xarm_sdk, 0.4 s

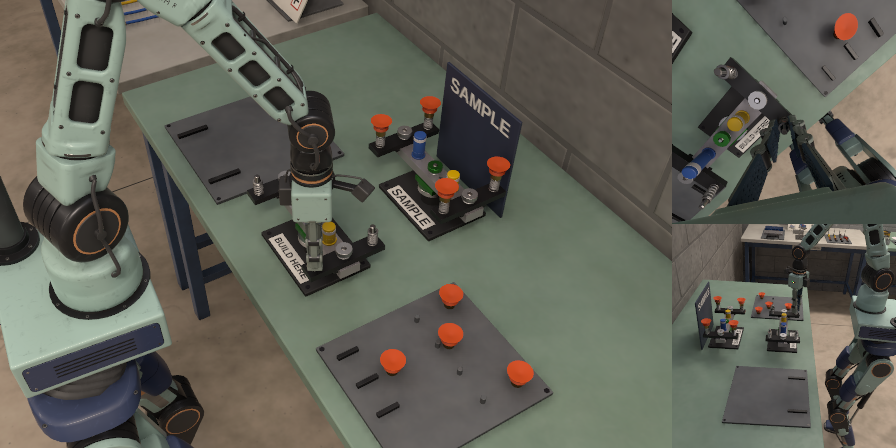R 369 -38 978, 0 0 -100, -43 -90 0, 19. Base. Camera 32 -833 1935, 30 63 -72, 90 -43 0
arm.set_servo_cartesian([368.8, -37.9, 978.2, 180.0, 0.0, -25.5])
arm.set_gripper_position(114)
base.move(0.0, 0.0, 0.0)

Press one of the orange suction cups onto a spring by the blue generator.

arm.set_servo_cartesian([368.8, -38.0, 982.2, 180.0, 0.0, -25.5])
arm.set_gripper_position(206)
